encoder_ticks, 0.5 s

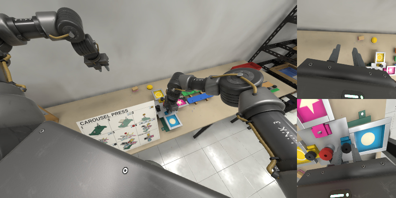R joints 88 -9 -121 68 -61 9 43, 532 19 104, 0 0 -100, -79 -61 0, 28. L joints 125 62 -120 115 -78 -11 -11, 528 474 353, 41 19 -89, 47 -88 3, 38. Torso joints 889. Base. Head 20 52. Camera 121 27 728, 58 21 -79, 34 -94 0
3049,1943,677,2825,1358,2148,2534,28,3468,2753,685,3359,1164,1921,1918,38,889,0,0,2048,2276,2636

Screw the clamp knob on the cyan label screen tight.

2976,1973,832,2786,1230,2035,3102,0,3469,2752,685,3361,1162,1921,1921,38,889,0,0,2048,2275,2636
